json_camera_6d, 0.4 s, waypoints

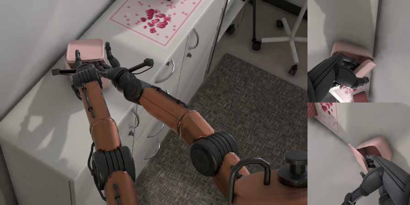R -163 -160 1569, -54 -84 10, -30 30 91, 81, tips 13 -32 89, 18 110 90, 3 111 91, -11 111 87. L -239 -143 1623, -22 -80 56, 0 -58 -82, 26, tips 13 -20 104, 17 -58 105, 3 -59 105, -10 -57 102. Camera 1365, 8 -58 -81
{"right": {"position": [-0.163, -0.160, 1.569], "rotation": [0.790, -0.456, 0.410, -0.296, 0.301, 0.906], "gripper": 0.081, "thumb": [0.013, -0.032, 0.089], "index": [0.018, 0.110, 0.090], "middle": [0.003, 0.111, 0.091], "ring": [-0.011, 0.111, 0.087]}, "left": {"position": [-0.239, -0.143, 1.623], "rotation": [-0.976, 0.176, -0.131, 0.005, -0.579, -0.815], "gripper": 0.026, "thumb": [0.013, -0.020, 0.104], "index": [0.017, -0.058, 0.105], "middle": [0.003, -0.059, 0.105], "ring": [-0.010, -0.057, 0.102]}}

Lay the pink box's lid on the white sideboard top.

{"right": {"position": [-0.162, -0.158, 1.570], "rotation": [0.790, -0.456, 0.410, -0.296, 0.302, 0.906], "gripper": 0.081, "thumb": [0.013, -0.032, 0.089], "index": [0.018, 0.110, 0.090], "middle": [0.003, 0.111, 0.091], "ring": [-0.011, 0.111, 0.087]}, "left": {"position": [-0.239, -0.141, 1.626], "rotation": [-0.976, 0.177, -0.130, 0.003, -0.579, -0.815], "gripper": 0.013, "thumb": [0.013, -0.026, 0.104], "index": [0.017, -0.051, 0.105], "middle": [0.003, -0.051, 0.105], "ring": [-0.010, -0.050, 0.102]}}
